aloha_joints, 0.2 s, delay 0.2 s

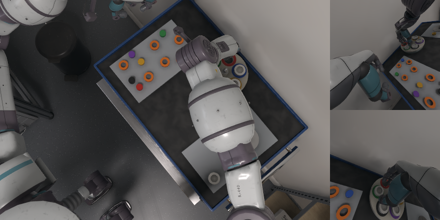R joints 144 12 -100 85 73 -82 86, 836 128 99, 1 1 -100, 98 -20 1, 46, tips 21 25 153, 34 91 155, 9 91 155. L joints 114 69 -46 107 86 -87 15, 698 391 193, 1 0 -100, -94 35 -1, 24, tips 24 -27 133, 25 -89 135, 8 -54 93. Torso joints 332. Base. Camera 486 -25 1042, 10 13 -99, 77 -63 0
[1.982, 1.210, -0.811, 1.864, 1.504, -1.523, 0.258, 0.20, 0.024, -0.027, 0.133, 0.025, -0.089, 0.135, 0.008, -0.054, 0.093, 2.507, 0.212, -1.737, 1.484, 1.266, -1.439, 1.503, 0.39, 0.021, 0.025, 0.153, 0.034, 0.091, 0.155, 0.009, 0.091, 0.155, 0.332, 0.000, 0.000, 0.000]

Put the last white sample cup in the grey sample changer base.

[1.982, 1.210, -0.811, 1.864, 1.504, -1.523, 0.258, 0.20, 0.024, -0.027, 0.133, 0.025, -0.089, 0.136, 0.009, -0.054, 0.093, 2.553, 0.397, -1.690, 1.707, 1.299, -1.414, 1.397, 0.39, 0.021, 0.024, 0.153, 0.034, 0.092, 0.155, 0.009, 0.091, 0.155, 0.332, 0.000, 0.000, 0.000]
